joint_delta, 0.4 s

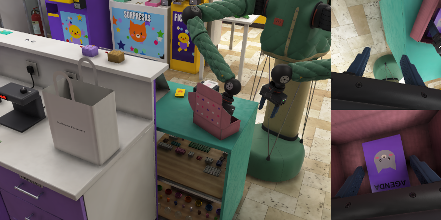R joints 93 16 -122 93 58 -60 101, 847 33 23, 46 -7 -88, -15 -99 0, 91. L joints 90 52 -97 98 97 -77 37, 811 279 186, -2 -17 -98, -14 -97 18, 60. Torso joints 692. Base. Camera 2070 834 996, -61 -59 -53, -69 72 0

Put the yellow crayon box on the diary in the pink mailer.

R519504503512517494495500 L501500500500501499500500 T498 B500500500
